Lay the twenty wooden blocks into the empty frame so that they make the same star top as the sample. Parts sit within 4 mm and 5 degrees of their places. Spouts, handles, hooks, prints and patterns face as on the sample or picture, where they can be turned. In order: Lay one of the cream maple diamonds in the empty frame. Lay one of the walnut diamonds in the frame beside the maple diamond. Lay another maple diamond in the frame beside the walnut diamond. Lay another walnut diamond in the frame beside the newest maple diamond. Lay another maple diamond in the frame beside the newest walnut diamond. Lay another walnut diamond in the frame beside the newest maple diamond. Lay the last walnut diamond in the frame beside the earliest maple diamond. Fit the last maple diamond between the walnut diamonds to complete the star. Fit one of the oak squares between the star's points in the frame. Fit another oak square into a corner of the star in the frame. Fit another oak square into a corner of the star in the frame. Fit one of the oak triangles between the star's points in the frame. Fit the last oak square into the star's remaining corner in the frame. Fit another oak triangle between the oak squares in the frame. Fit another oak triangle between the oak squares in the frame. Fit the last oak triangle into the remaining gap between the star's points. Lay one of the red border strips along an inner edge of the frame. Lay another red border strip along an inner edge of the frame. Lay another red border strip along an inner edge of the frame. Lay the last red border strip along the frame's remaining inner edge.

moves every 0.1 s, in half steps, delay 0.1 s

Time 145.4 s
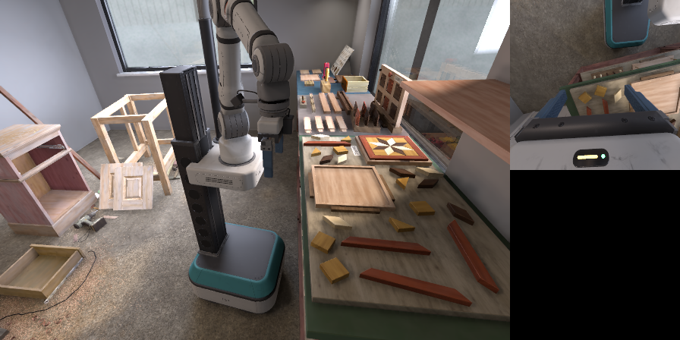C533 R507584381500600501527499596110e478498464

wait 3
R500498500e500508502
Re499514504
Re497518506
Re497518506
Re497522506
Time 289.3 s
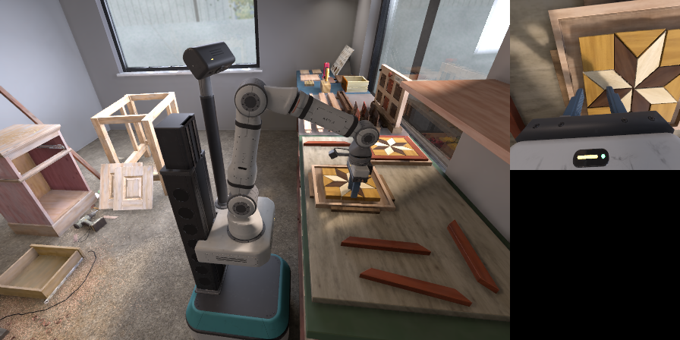C533 R580646426498600500512500599043e494556433

R495480461
R495482431500502500500
R492480410500504500500
R490482392
R489488386500504500500
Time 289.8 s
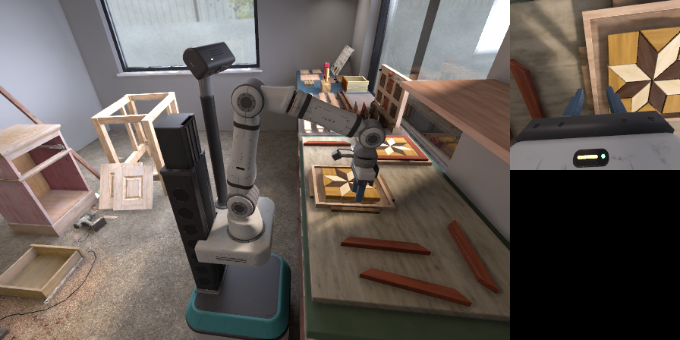C533 R578641411499600501514500599043e492556432

R489498382
R487506381498504500500
R489516386
R489520396498504502500
R493520418
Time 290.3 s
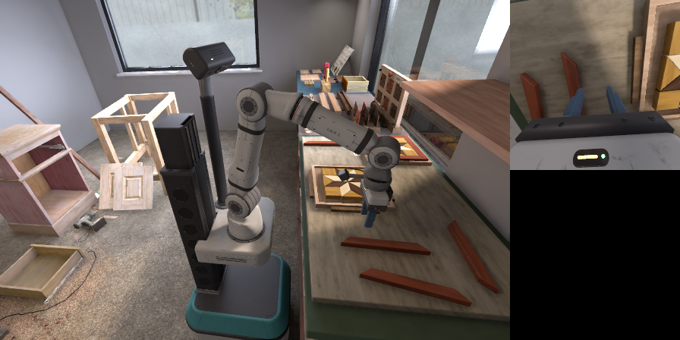C533 R576642382499600501516499599043e497557425

R496516441
R496510469
hold
hold
hold
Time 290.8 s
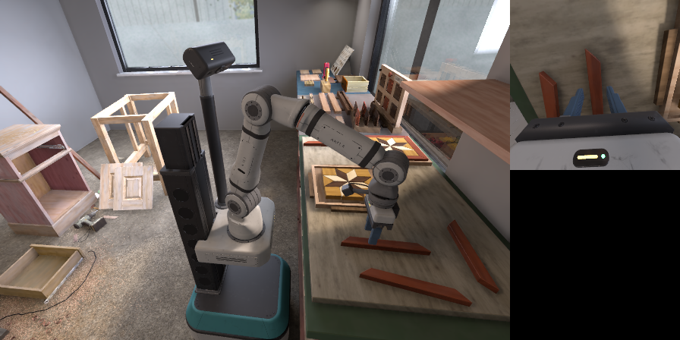C533 R575644372498600500517500598043e501559420

hold
R500512500
R500526500500500498500
R500532500
R500526500
R500516500
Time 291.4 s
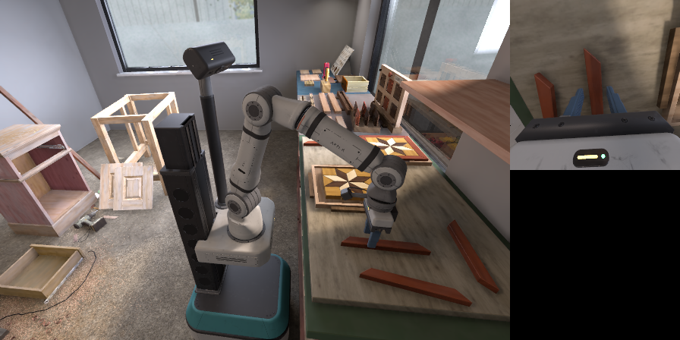C533 R575648372499600500517500598043e502559420

R500510500
R500504500
hold
hold
hold
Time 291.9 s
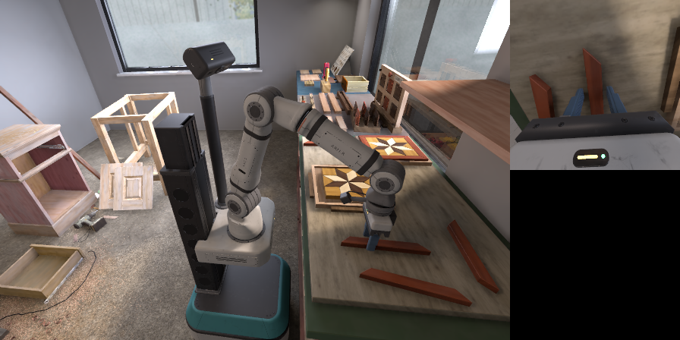C533 R575651372499600500517500598043e503559419

R500500500500500500460
R500500500500500500460
R500500500500500500460
R500500500500500500464
hold
hold
